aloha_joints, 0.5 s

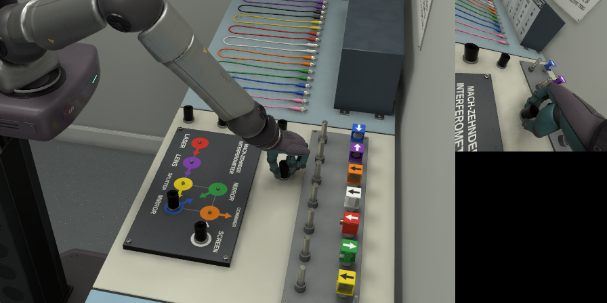R joints 23 63 30 95 -112 -7 55, 591 90 22, 3 3 -100, 71 70 4, 18, tips 15 28 125, 24 60 126, 6 61 126, -10 40 62, -21 40 55. Torso joints 786. Base. Camera 679 -925 915, -16 75 -64, 98 22 0
[0.402, 1.099, 0.516, 1.665, -1.955, -0.125, 0.956, 0.19, 0.015, 0.028, 0.125, 0.024, 0.060, 0.126, 0.006, 0.061, 0.126, -0.010, 0.040, 0.062, -0.021, 0.040, 0.055, 0.786, 0.000, 0.000, 0.000]

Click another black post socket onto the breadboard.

[0.534, 0.983, 0.533, 1.809, -1.976, -0.169, 0.928, 0.03, 0.017, 0.040, 0.121, 0.023, 0.053, 0.124, 0.006, 0.057, 0.123, -0.010, 0.041, 0.057, -0.021, 0.040, 0.052, 0.786, 0.000, 0.000, 0.000]
